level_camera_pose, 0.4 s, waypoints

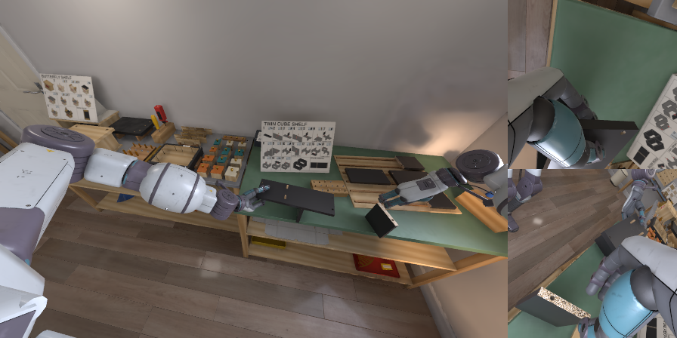R 562 576 382, 4 97 23, -100 5 -5, 36, tips 21 30 153, 30 85 154, 6 88 154. L 54 632 486, 80 1 60, 0 -100 1, 10, tips 21 -37 155, 30 -67 154, 6 -68 153. Base. Camera 755, 0 71 71, 100 0 0
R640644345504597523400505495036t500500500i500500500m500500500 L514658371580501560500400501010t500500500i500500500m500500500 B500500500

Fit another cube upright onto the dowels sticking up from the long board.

R640649341497599517401499485042t500495501i500504501m500502501 L514658371580501560500400501000t501483496i499511496m500505498
